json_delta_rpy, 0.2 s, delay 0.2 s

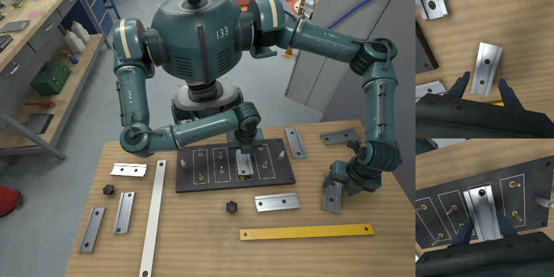R 343 83 976, 0 0 -100, 11 99 0, 51. L 512 354 950, 0 0 -100, 53 85 0, 64. Base. Camera 679 -38 1601, -57 1 -82, 15 98 -9

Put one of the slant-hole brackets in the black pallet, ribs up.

{"right": {"position": {"x": 0.1, "y": -0.4, "z": -8.2}, "grip": 0.37}, "left": {"position": {"x": -0.7, "y": 0.1, "z": -11.4}}}
